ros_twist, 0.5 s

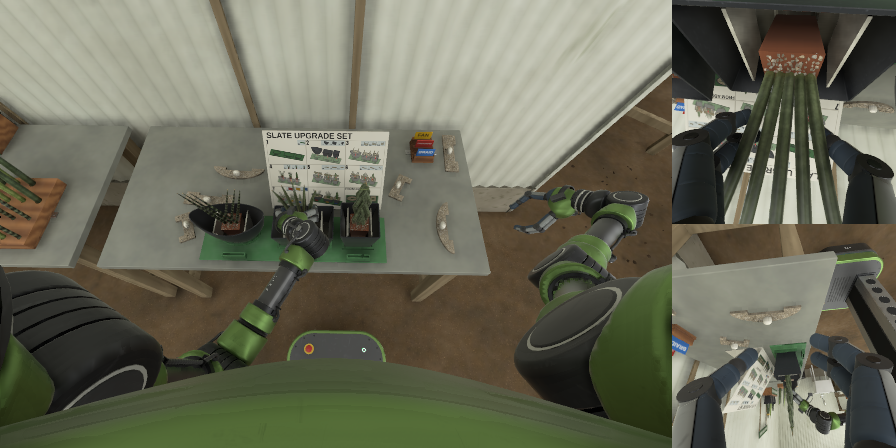R 508 -552 202, 0 61 -79, -100 1 1, 57, tips 0 -38 146, 12 36 146, -12 37 147. L 531 120 187, 73 -8 -68, 7 100 -4, 57, tips 0 38 145, 12 -40 146, -12 -32 146. Base. Camera 95 -1 997, 43 1 -90, 2 -100 0

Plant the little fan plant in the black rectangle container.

right_twist: {linear: {x: 0.000, y: 0.000, z: 0.000}, angular: {x: 0.00, y: 0.00, z: 0.00}}
right_gripper: {position: 0.058}
right_thumb: {thumb_x: 0.000, thumb_y: 0.000, thumb_z: 0.000}
right_index: {index_x: 0.000, index_y: 0.000, index_z: 0.000}
right_middle: {middle_x: 0.000, middle_y: 0.000, middle_z: 0.000}
left_twist: {linear: {x: 0.000, y: -0.001, z: -0.037}, angular: {x: 0.00, y: 0.00, z: 0.00}}
left_gripper: {position: 0.042}
left_thumb: {thumb_x: 0.000, thumb_y: 0.000, thumb_z: 0.000}
left_index: {index_x: 0.000, index_y: 0.000, index_z: 0.000}
left_middle: {middle_x: 0.000, middle_y: 0.000, middle_z: 0.000}
cmd_vel: {linear: {x: 0.000, y: 0.000}, angular: {z: 0.000}}
